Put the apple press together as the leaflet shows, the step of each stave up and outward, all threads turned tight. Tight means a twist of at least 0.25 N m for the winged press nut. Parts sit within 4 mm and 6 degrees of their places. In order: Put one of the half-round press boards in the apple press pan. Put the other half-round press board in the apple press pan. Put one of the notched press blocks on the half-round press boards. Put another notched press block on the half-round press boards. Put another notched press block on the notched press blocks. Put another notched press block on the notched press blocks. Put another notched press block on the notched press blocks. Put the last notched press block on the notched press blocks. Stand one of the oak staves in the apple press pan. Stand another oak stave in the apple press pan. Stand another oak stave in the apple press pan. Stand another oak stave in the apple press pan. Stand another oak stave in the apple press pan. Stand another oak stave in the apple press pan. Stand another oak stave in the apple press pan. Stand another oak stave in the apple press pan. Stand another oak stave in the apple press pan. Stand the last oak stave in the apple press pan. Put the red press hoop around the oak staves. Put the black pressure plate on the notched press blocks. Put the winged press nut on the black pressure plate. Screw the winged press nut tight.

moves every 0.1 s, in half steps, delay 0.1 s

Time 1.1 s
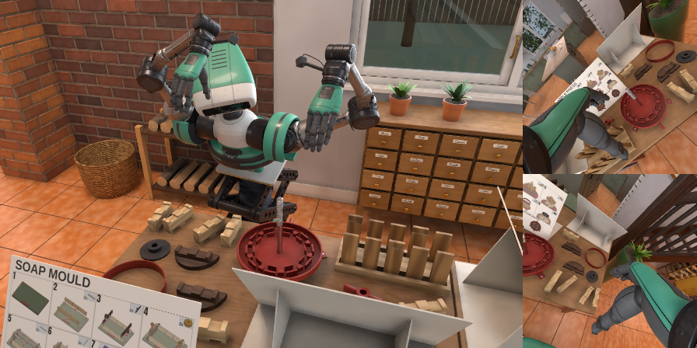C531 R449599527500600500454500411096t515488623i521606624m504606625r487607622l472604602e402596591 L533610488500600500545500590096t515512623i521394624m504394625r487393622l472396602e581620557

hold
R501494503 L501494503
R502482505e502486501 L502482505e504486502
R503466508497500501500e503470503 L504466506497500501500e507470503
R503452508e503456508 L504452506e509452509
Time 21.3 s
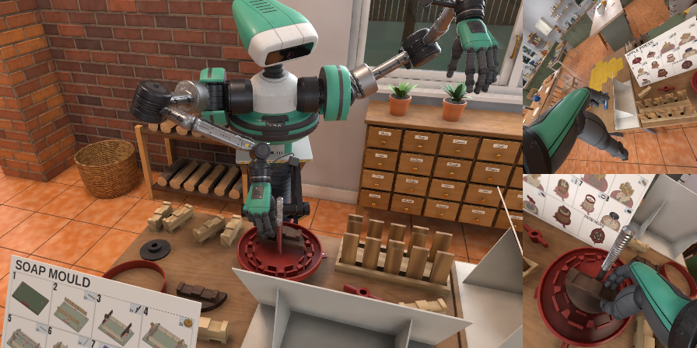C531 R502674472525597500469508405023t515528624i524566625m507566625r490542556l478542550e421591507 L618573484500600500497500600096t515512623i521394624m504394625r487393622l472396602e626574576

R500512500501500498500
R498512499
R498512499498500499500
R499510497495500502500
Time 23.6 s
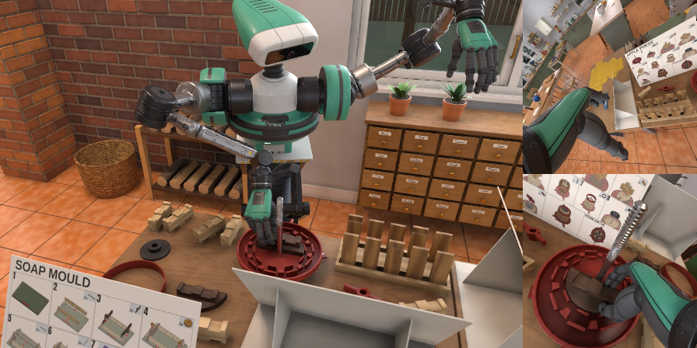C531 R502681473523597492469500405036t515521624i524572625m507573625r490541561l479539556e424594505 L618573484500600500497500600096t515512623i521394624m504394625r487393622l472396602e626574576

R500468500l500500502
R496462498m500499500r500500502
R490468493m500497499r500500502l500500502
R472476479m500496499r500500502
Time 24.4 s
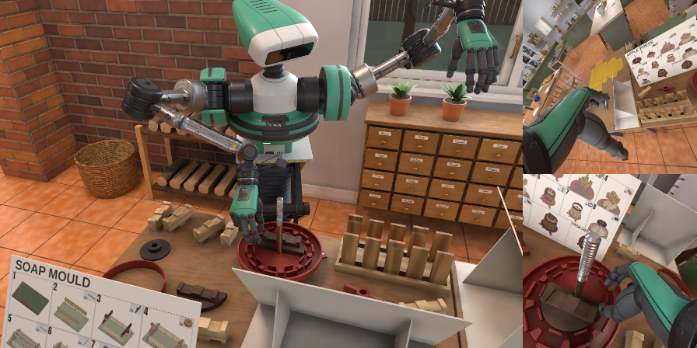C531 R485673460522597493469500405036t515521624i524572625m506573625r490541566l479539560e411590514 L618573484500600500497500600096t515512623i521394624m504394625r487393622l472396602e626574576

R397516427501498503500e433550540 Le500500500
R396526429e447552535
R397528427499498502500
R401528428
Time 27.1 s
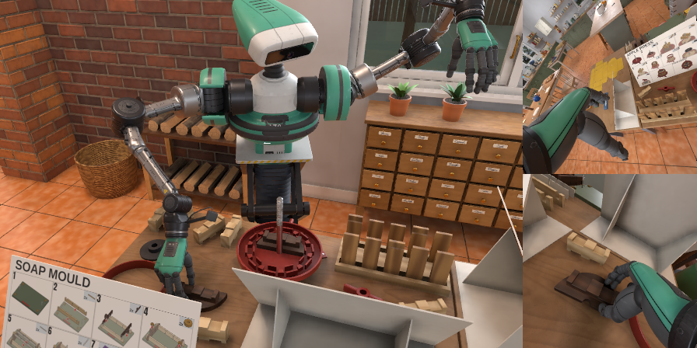C531 R447691433519598494471500404033t515523624i524572625m506571625r490541566l478539560e398608521 L618573484500600500497500600096t515512623i521394624m504394625r487393622l472396602e626574576

Rt500501500i500496500m500496500
Rt500499500i500496500m500496500
Ri500496500m500496500
Ri500496500m500496500
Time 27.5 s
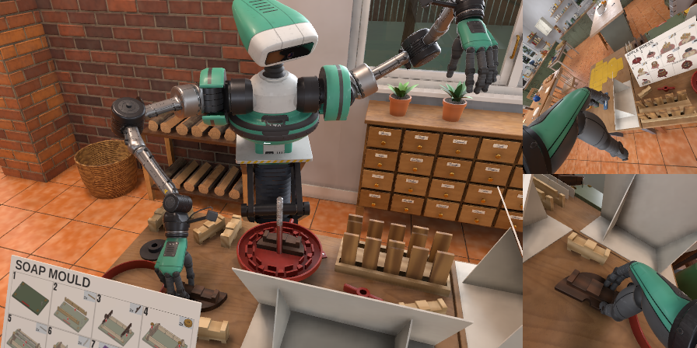C531 R447691433519598494471500404028t515523625i524566625m506567625r490541566l478539560e398608522 L618573484500600500497500600096t515512623i521394624m504394625r487393622l472396602e626574576

Ri500496500m500496501
Ri500495500m500496501
Rt500501500i499500500m500501500
Rt501510498i499497499m500498499r500500499l500500499
Rt502518496i499494498m500495498r500500497l501500497
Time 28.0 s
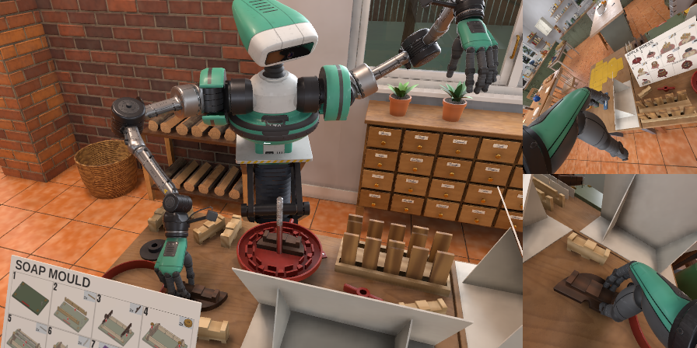C531 R447691433519598494471500404026t515523625i524564626m506564625r490541566l478539560e398608522 L618573484500600500497500600096t515512623i521394624m504394625r487393622l472396602e626574576

Rt502523494i499490497m499491497
Rt502521494r500500497l501501497
Rt502521494i498489497m499490497r500500497l501501497
R498500499
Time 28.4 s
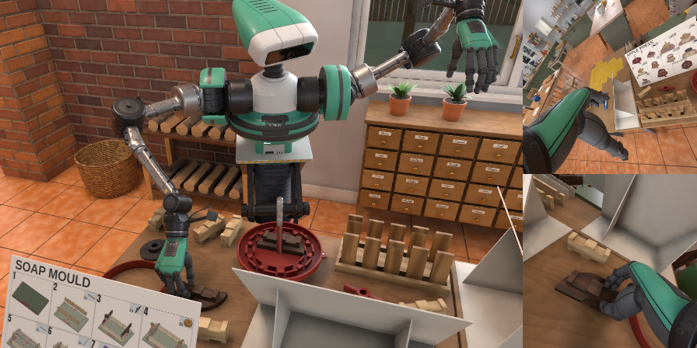C531 R447691433519598494471500404023t515526624i524564625m506564624r490541562l479540556e398608522 L618573484500600500497500600096t515512623i521394624m504394625r487393622l472396602e626574576

R500490500r500500497l500500498
R500476500
R513452506t501518495i499491497m500492497r500501497l500500498e494478508
R529432518t501515496i499492497m500494497l500501498e497466507
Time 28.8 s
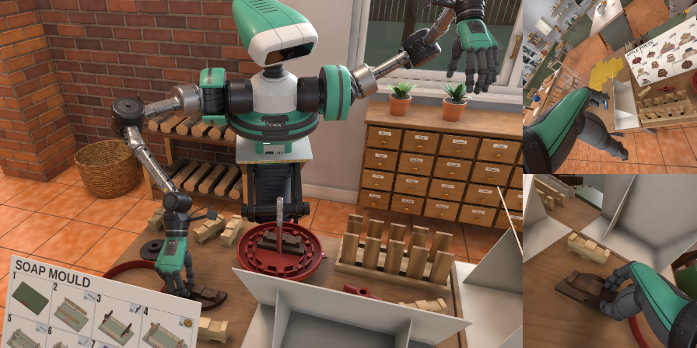C531 R447688433519598494471500404023t515526624i523563626m506563625r490541559l479540554e397606522 L618573484500600500497500600096t515512623i521394624m504394625r487393622l472396602e626574576

R557422530497500501500t501516496m500493497
R582422542496500500500t501518495i499491497m500492497r499501499l500501499
R602438551494500499500t501521494i499490497m500491497r499501499l500501499
R616462555492502499500i499489497e531484470
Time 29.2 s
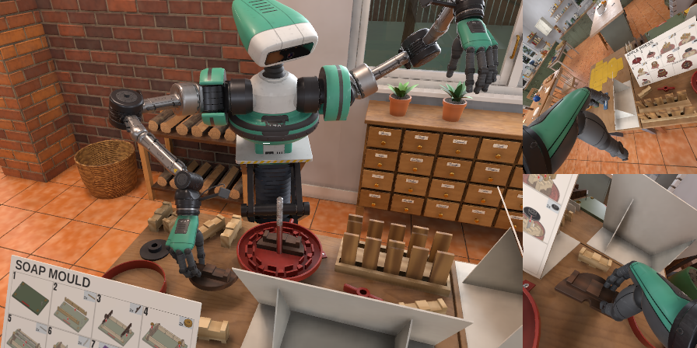C531 R460673439519598491471497404023t515525624i523563625m506563625r490542557l478541552e398600522 L618572484500600500497500600096t515512623i521394624m504394625r487393622l472396602e626574576

R621488557492502499500t502521494r500501499e546486457
R622506560494500499500e559496448
R609514556494500499500e563504449
R589520551e557506458
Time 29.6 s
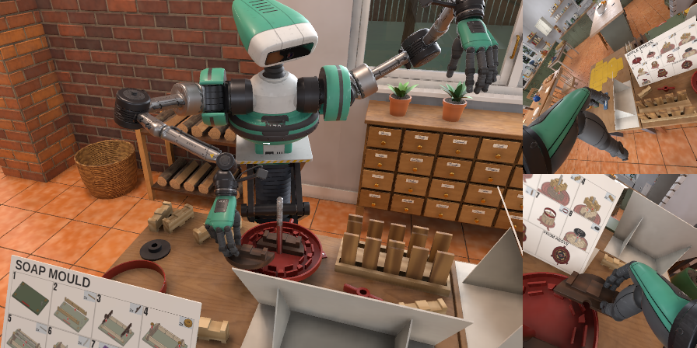C531 R484671451519597486470492405023t514526624i524563625m506564625r490543556l478542551e409599512 L618573484500600500497500600096t515512623i521394624m504394625r487393622l472396602e626574575

R564512538
R541510530
R526506521
R517504512499498497500
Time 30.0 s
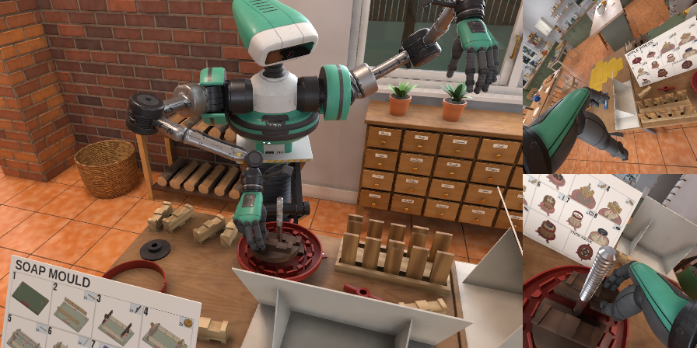C531 R496674458519597484469491405023t515526624i524563626m506563625r490543556l478542551e417600508 L618573484500600500497500600096t515512623i521394624m504394625r487393622l472396602e626574576

R511502509
R505500504500500500500
hold
hold
